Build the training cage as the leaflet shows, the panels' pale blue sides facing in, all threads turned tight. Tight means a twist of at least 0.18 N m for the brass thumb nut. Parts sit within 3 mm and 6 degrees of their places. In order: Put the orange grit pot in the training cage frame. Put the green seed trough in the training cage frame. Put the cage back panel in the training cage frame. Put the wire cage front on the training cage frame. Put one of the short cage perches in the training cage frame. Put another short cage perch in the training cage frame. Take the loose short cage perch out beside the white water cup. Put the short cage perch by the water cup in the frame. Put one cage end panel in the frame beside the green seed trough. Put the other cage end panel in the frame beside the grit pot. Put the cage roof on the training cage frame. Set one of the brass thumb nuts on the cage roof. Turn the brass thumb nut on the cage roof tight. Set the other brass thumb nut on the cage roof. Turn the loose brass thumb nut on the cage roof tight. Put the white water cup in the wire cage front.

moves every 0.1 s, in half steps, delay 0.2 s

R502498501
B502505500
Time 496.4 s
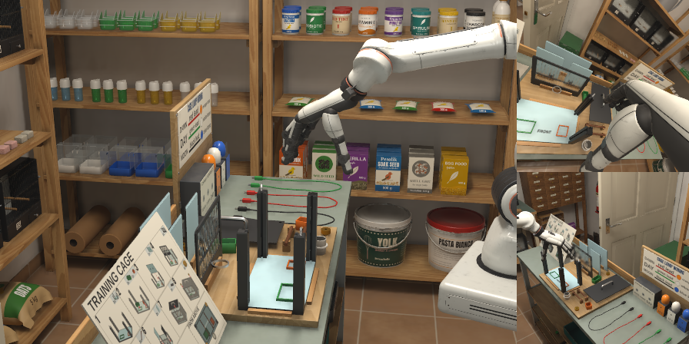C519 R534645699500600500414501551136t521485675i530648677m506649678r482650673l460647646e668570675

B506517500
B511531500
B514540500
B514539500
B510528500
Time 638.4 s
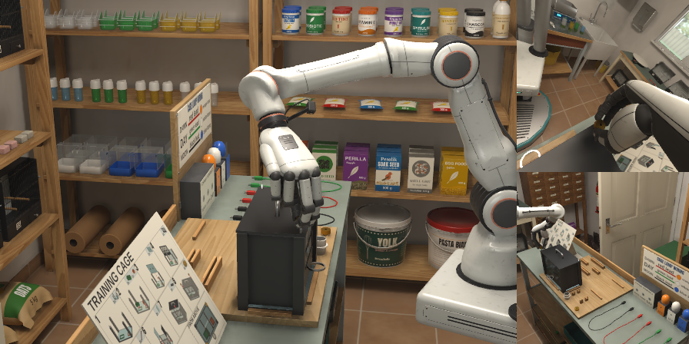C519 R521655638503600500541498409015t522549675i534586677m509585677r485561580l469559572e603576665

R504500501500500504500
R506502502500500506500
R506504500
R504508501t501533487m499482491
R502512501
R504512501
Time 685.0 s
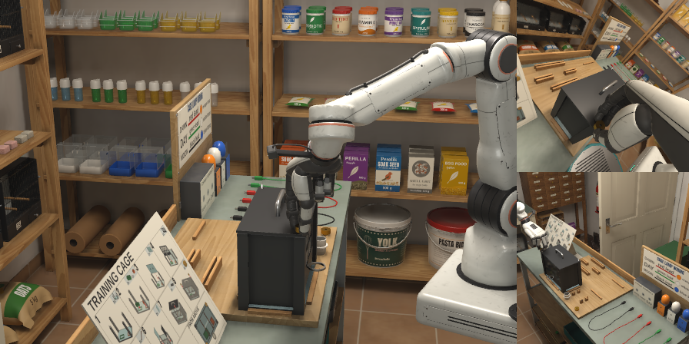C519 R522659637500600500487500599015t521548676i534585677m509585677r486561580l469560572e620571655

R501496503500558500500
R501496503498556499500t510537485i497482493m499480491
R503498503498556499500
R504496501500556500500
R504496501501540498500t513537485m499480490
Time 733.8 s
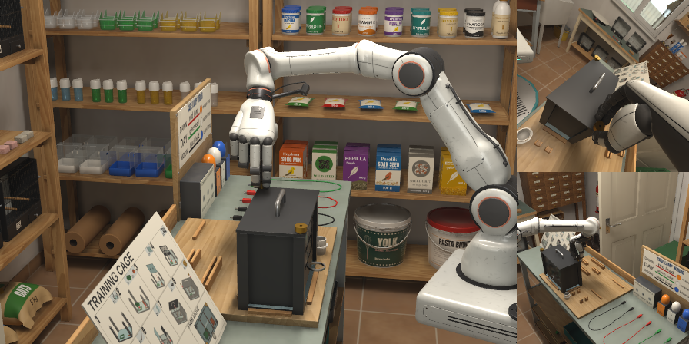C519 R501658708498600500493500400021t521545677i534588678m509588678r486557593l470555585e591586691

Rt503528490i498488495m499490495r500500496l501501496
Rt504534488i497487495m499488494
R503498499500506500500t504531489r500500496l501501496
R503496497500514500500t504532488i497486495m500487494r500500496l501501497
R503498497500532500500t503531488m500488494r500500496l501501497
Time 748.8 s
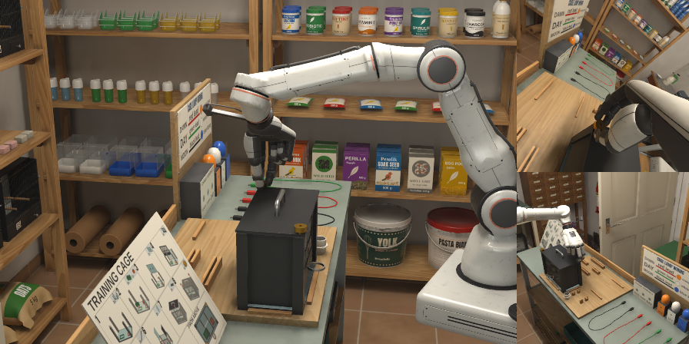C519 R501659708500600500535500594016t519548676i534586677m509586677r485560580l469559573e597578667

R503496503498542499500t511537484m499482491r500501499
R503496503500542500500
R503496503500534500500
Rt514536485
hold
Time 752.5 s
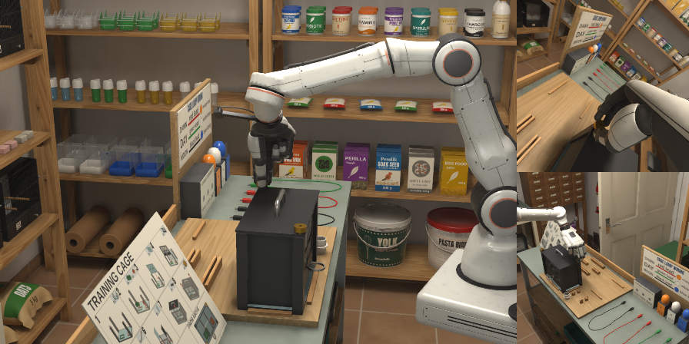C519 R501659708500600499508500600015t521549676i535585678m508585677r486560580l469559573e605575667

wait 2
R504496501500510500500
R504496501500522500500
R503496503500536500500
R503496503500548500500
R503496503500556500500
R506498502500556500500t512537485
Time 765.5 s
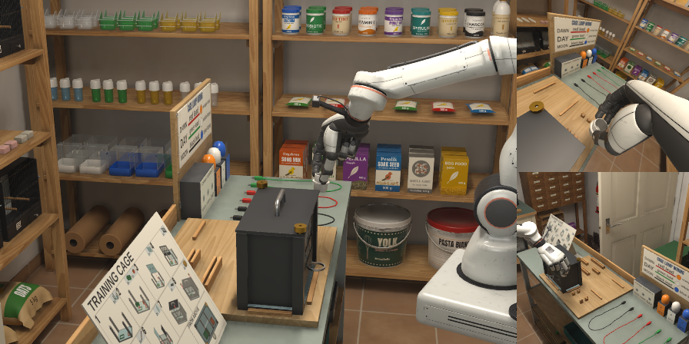C519 R540655716476597498493500600024t521544676i534589677m508589677r486559580l469559573e660572658

R503474400496520500500t502514496
R503502396496520499500i499493498
R505522395496520499500t501513497m500493498
R506544399496520499500
R504560409496518499500t501513497
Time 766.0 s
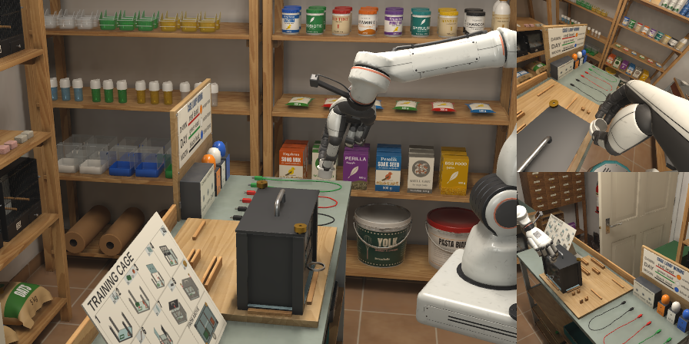C519 R541642692474597502510500599024t521544676i533590678m508589677r486561580l469559572e661572666

R504578426496516499500t501512497m501494498
R503592443496512500500i499494498
R503602465t500511497i499495499m500495498
R502602484498502499500t500510497
R497588497
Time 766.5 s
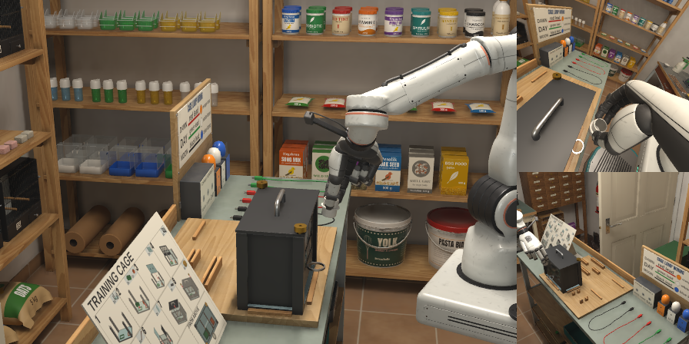C519 R542660670475597506527501596025t521543676i534589677m509589678r486561580l469559572e647569668

R493568501t501509498m500495498
R490552504t501510498
R490540504t501511497
R494520504
hold
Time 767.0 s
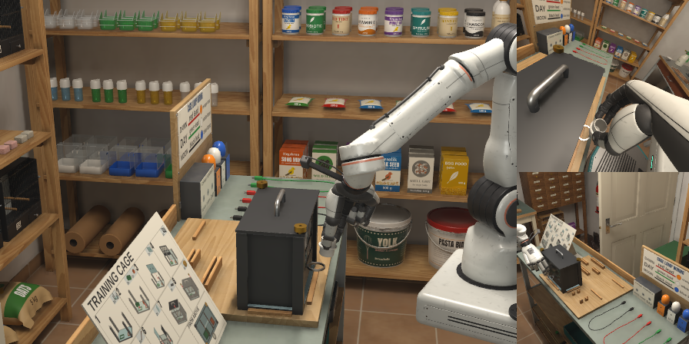C519 R540682668475597507528501596025t521543676i534589678m508589678r486561580l469559572e635569663

hold
hold
Ri499494498m500494498
R496502500503500499500
R485506500509502499500t502512497
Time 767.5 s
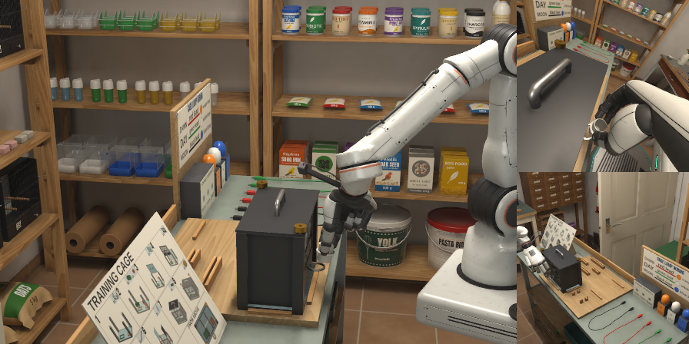C519 R539684668475597506528501596025t521543676i534589678m508590678r486561580l469559572e633569663

R478508500511502500500
R483508500506500500500t502513497
R490506503
R497506503t501513497
R499508502t501512497
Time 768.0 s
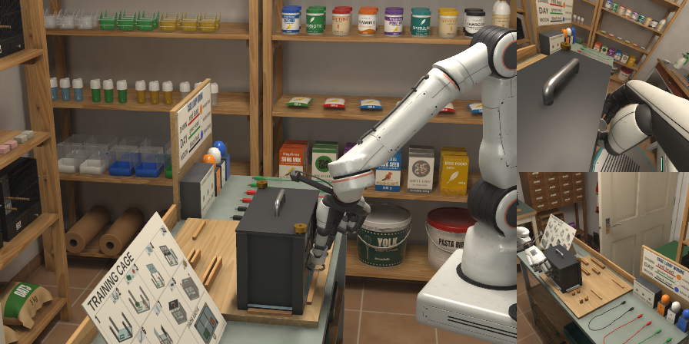C519 R535686668476596512528495596025t521543676i534589678m508589678r486561580l469559572e626570660

R501514503
R501516503
R499518502
R499516502
R499518502
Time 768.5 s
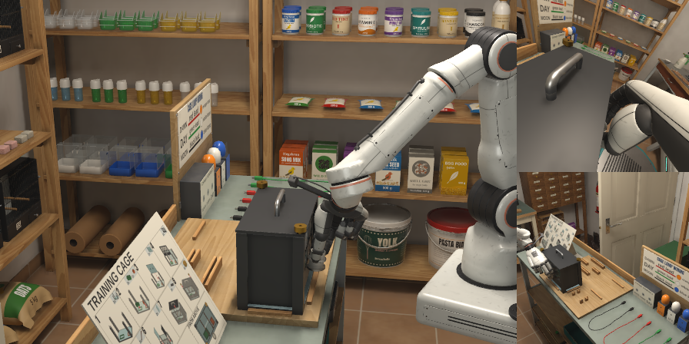C519 R535689668476596512528495596025t521543676i534589678m508589678r486561580l469559572e624570659

R497516503
R495512502
Rt502514497i498494499m500493498
Rt503515496i498494498m500492497
hold
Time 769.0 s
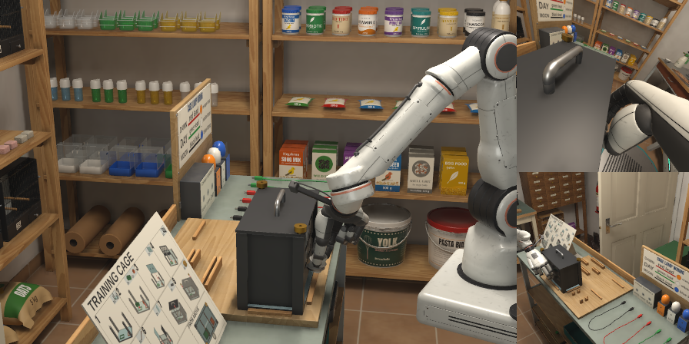C519 R535692668476596512528495596024t520544676i534588677m508590677r486561580l469559572e622570658

R495508502t502511497i499496498m501494498
R495506502t502509498i500496499m501494499
R495504502t501505499i500498500m500497500
R495506502t500501500i500499500m499500500
Rt500499500i499501500m500501500
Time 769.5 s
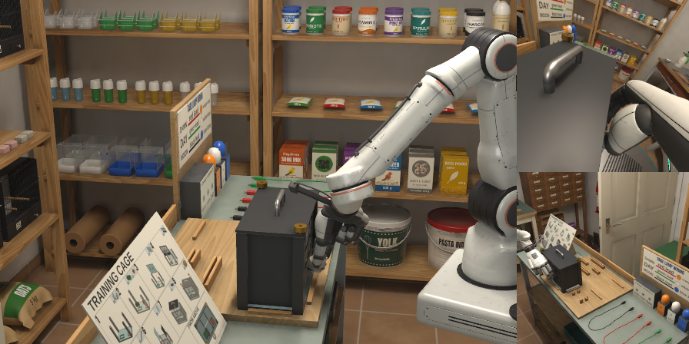C519 R535692668476596512528495596024t520544676i534589677m509590677r486561580l469559572e622570658

R495506502t500498500i499502500m500502500
Rt500498500i500502500m500503500
Rt500498500i500502500m500503500
Rt501497500i500503500m500504500
Rm500502500
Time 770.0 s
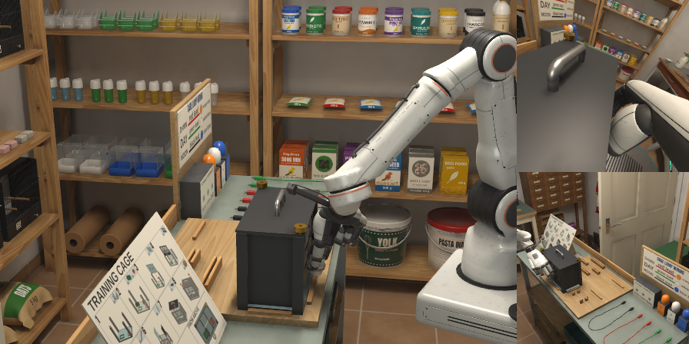C519 R534693668476596512528495596030t520541676i533591677m508593677r486561580l469559572e621571658

hold
Rt500499500i500501500r500499502l500499502
Rt500498500i500502500m501501500r500499505l500499505
Rt501498500r500498505l500498504
Ri501502501m501501501r500497509l501497507
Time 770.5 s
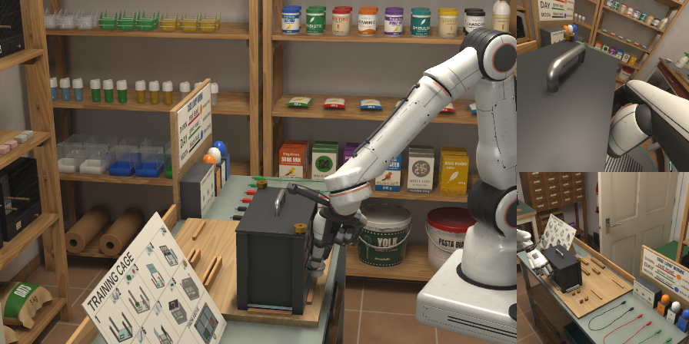C519 R534693668476596512528495596036t520538676i533594677m508596677r486560581l469559574e621571658

Rr500498507l501499505
Rr500499507l500501504
R504490501r500500503l501500502
R504472501r500500502l501500502
R515458500
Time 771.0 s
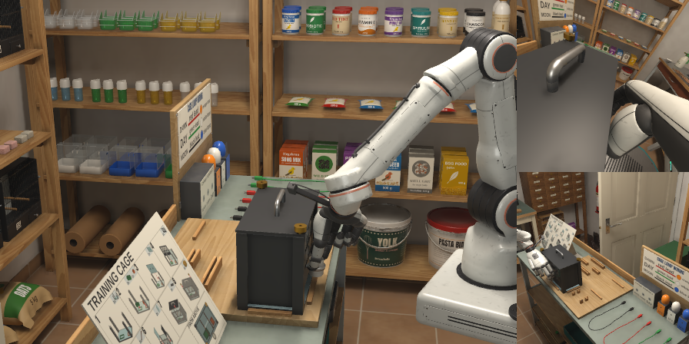C519 R534693668476596512528495596040t521536676i534597678m509597678r486557593l469557582e621571658

R536452497l500499501
R553442497l500499501
R558426500
R558414506
R549406511
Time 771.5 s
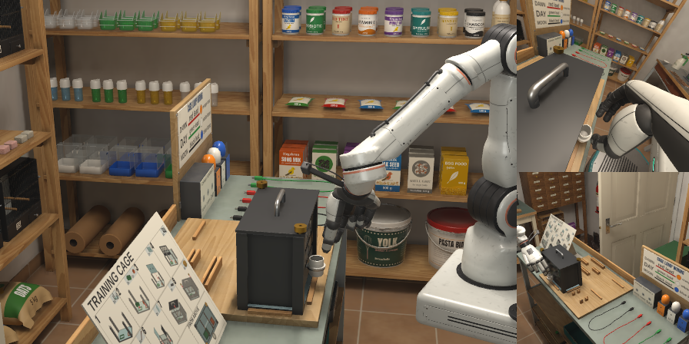C519 R542679668475596512528496596040t521536676i534597678m509597678r486557594l469556584e634569663

R538416513
R525438512
R514464508
R505486504
hold
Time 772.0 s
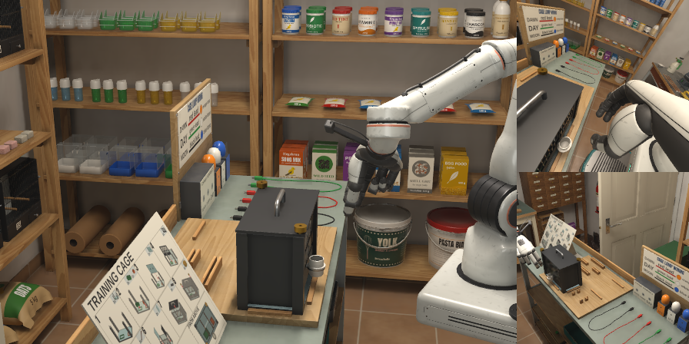C519 R553658670475596511527496596040t521536676i534597678m509597678r486557594l470556584e654571672

R499500502
hold
hold
hold
hold
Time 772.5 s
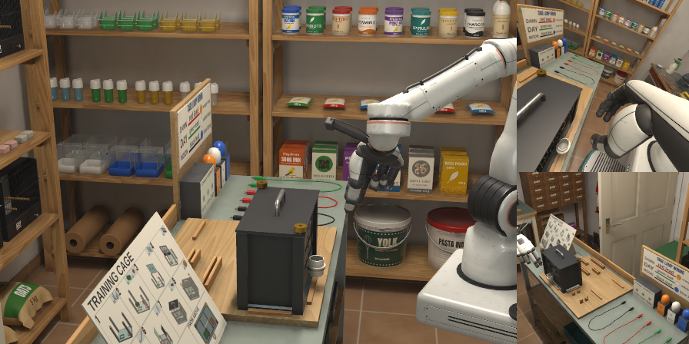C519 R553658670476596512528495596040t521536676i534597678m509597678r486557594l470556584e654571673

hold
hold
hold
hold
hold
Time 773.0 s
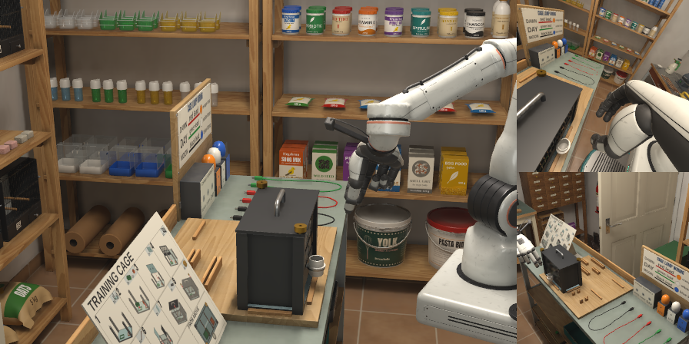C519 R553658670476596512528495596040t521536676i534597678m509597678r486557594l470556584e654571672

done
